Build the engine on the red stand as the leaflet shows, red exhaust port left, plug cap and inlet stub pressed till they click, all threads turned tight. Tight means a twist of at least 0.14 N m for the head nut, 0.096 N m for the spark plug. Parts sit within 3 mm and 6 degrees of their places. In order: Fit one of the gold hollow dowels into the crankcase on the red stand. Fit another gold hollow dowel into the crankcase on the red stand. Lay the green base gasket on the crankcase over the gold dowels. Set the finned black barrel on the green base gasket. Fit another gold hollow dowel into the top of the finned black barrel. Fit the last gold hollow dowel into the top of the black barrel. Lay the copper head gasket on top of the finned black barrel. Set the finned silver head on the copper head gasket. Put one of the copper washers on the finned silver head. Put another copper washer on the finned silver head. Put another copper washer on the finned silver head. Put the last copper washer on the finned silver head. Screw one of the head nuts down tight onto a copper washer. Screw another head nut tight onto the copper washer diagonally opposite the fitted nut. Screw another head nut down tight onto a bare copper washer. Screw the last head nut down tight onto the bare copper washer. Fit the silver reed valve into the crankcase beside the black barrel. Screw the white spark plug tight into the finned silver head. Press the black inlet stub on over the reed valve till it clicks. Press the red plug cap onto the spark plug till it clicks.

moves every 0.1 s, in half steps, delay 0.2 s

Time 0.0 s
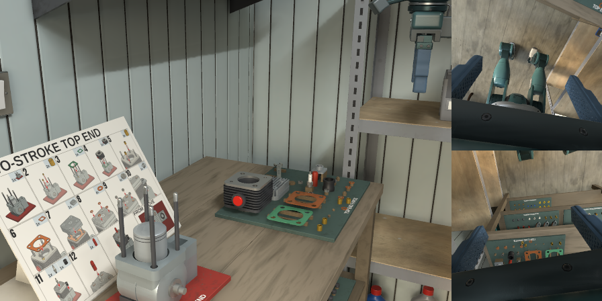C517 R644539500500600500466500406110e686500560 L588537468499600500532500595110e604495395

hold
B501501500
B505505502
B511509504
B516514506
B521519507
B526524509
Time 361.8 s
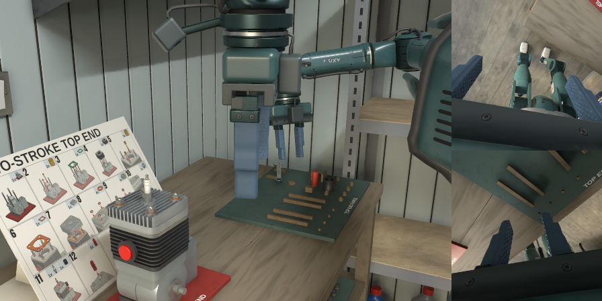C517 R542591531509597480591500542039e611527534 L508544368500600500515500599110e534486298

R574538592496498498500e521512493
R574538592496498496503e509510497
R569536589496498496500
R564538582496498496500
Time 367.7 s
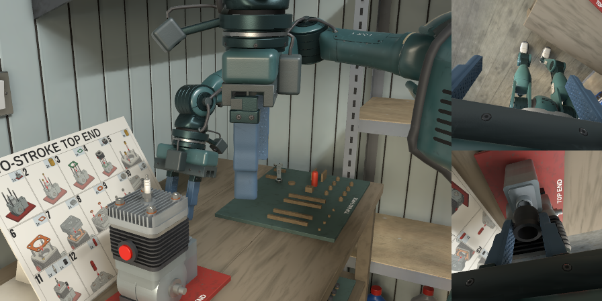C517 R477595455484595474587501451033e544519510 L508544368500600500515500599110e534485298

hold
hold
R500506503
R500512503
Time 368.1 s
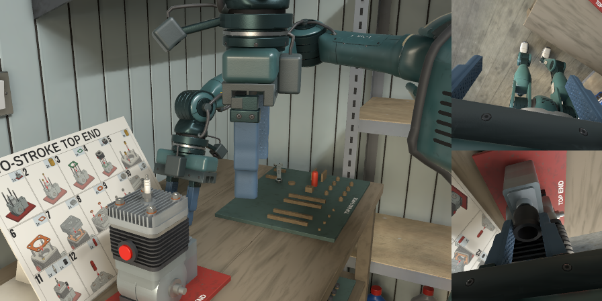C517 R477598455484595474587501450033e544520510 L508544368499600500515500599110e534486298

R501514501
R501512501501500499500
R501510501
R500508500
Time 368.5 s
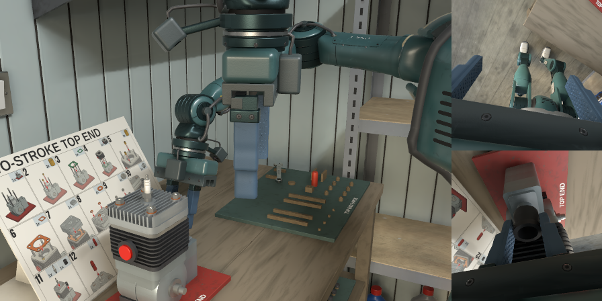C517 R477600455484595474587501450033e543521510 L508544368500600500515500599110e534486298

R500506500
hold
hold
hold
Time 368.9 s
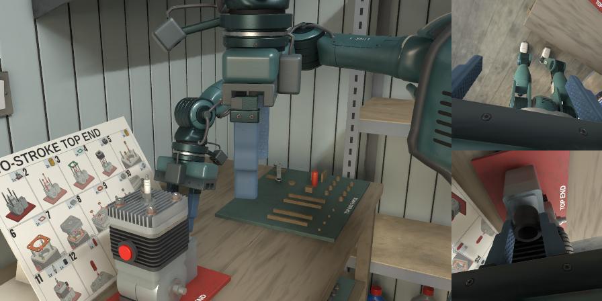C517 R477602455485595474587500450033e543522509 L508544368500600500515500599110e534486298

R500506500
R500512500
R500516500
R500514500
R500520500
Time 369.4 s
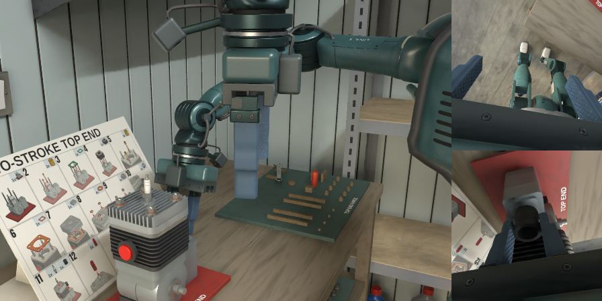C517 R477603455485595474587500450033e543523509 L508544368500600500515500599110e534486298

R500526500
R500532500
R500536500
R500536500
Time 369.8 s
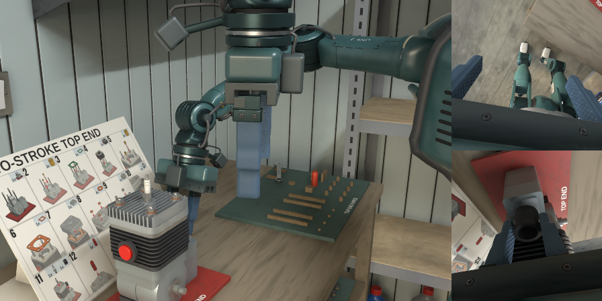C517 R477603455484595474587501450033e543523509 L509544368499600500515500599110e534486298

R500536500
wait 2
R500528500
R500520500
R500514500
R500506500
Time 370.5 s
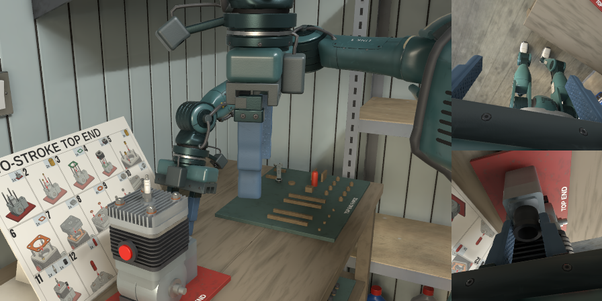C517 R477603455484595473587501450033e543523509 L509544368499600500515500599110e534486298

R500500500
R500496500
hold
hold
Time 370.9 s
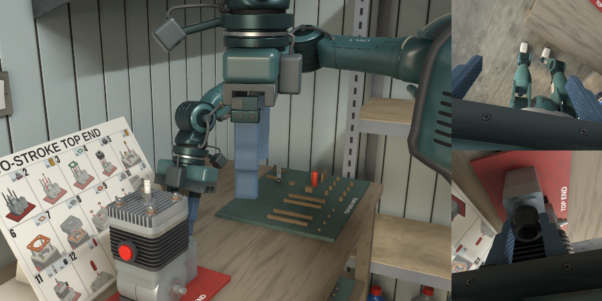C517 R477603455485595474587501450033e543523509 L508544368500600500515500599110e534486298

R500498500
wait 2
R500502500
R500504500
R500504500
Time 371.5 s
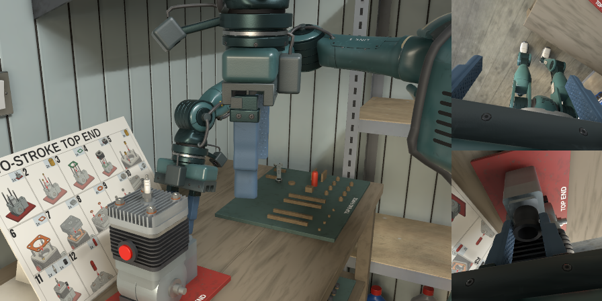C517 R477603455485595474587500450033e543523509 L508544368500600500515500599110e534486298

R500504500
hold
hold
R500502500500500500511
hold
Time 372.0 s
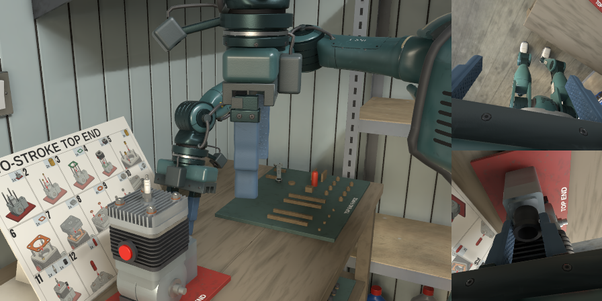C517 R477603455485595474587501450033e543523509 L508544368499600500515500599110e534486298

hold
hold
hold
hold
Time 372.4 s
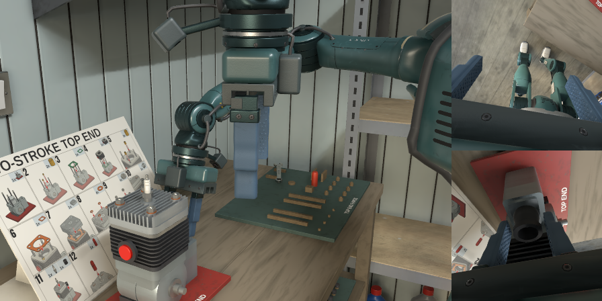C517 R477603455485595474587501450044e543523509 L508544368500600500515500599110e534486298

R500480500
R503460503
R515454522501500499500
R533462546503498497500
R551468573504496499500
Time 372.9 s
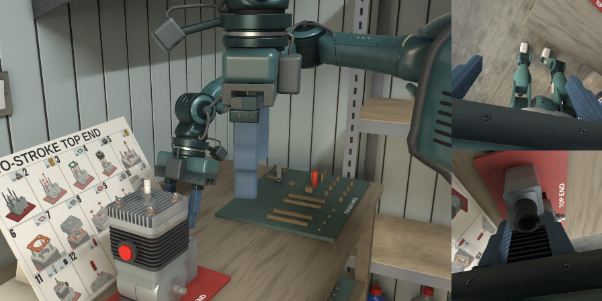C517 R478598456485595474587501450044e544521510 L508544368500600500515500599110e534486298

R566472592506496497497
R572476602507496496500
R575480605507494496496e591490552
R577488609507494496500
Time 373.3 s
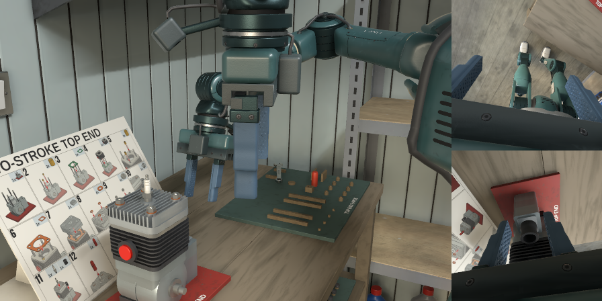C517 R489591472487596477588501452044e556517520 L508544369500600500515500599110e534486298

R577492609507496496500
R577498609507496496500
R577502609509494495497
R577506609509494495500
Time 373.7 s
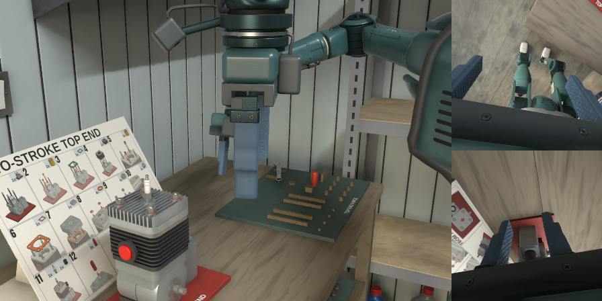C517 R506589495490598481590501455040e577517531 L508544368500600500515500599110e534486298

R575512608507496496500
R575518608507496496500
R575522608509494495497
R574526606510494496500
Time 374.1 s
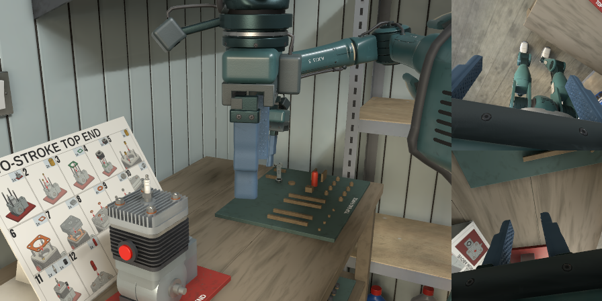C517 R520590515493599485591500458037e597523535 L508544368500600500515500599110e534486298

R574528606509496497500
R574530606509496497500
R574530606507496496497e544520488
R574530606509496497500
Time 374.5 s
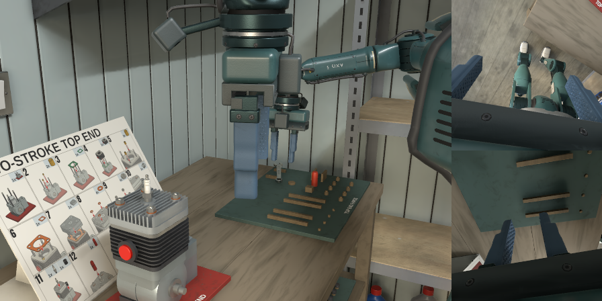C517 R539596541497600491593500462034e612528534 L508544368500600500515500599110e534486298

R572528605509496497500
R572528602510494496500
R567530596509494497500
R555536578506496497500
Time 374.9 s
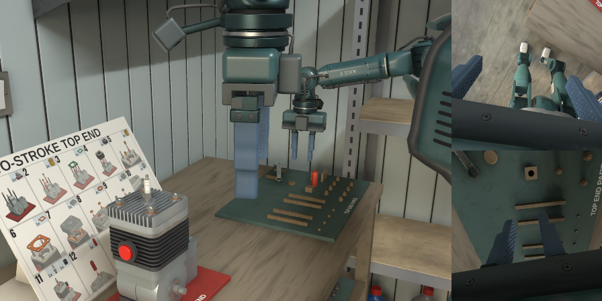C517 R555602563499600496594499465031e620531532 L508544368500600500515500599110e534486298

R540542556
R520544530
R507538510503500500500
R501522501
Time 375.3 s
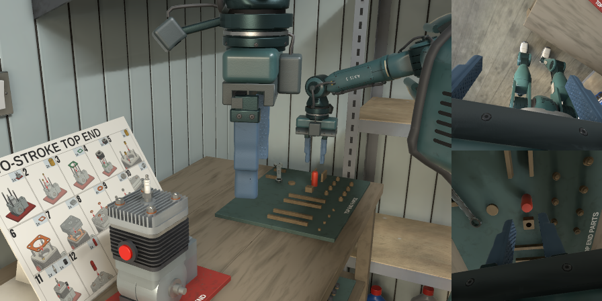C517 R565610578501600499595499468031e619530532 L508544368499600500515500599110e534486298

hold
hold
R499514499
R499530499499500499500
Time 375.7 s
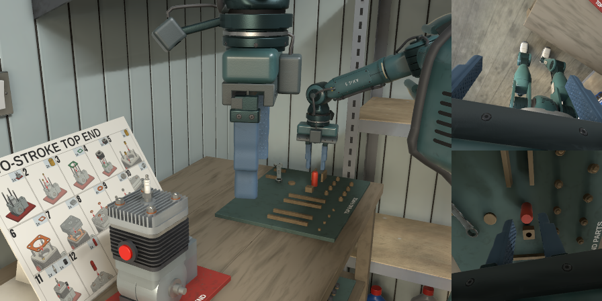C517 R566614578501600500595499468031e617530533 L508544368500600500515500599110e534486298

R499538499
R499538499
R500530500
R500520500
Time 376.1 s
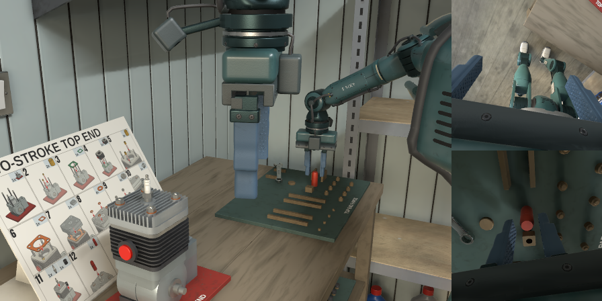C517 R565620578501600499595499468031e614529534 L508544368500600500515500599110e534486298

R500510500
hold
hold
R500500500500500500469
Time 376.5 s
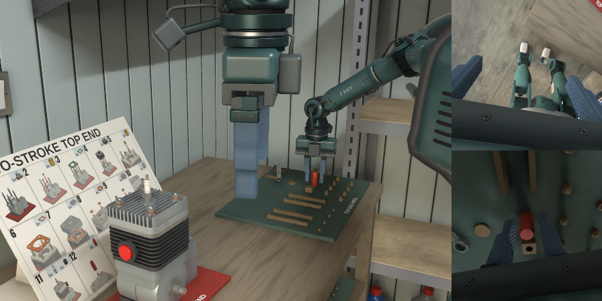C517 R565624578501600499595499468031e610529534 L508544368500600500515500599110e534486298

hold
hold
hold
hold
hold
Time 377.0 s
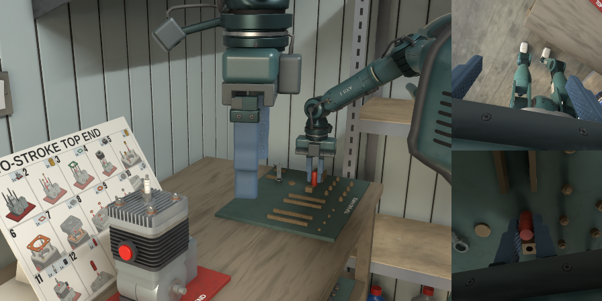C517 R565624578501600499595499468017e610529534 L508544368500600500515500599110e534486298

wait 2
R500482500
R499464496
R485460478
R470466457
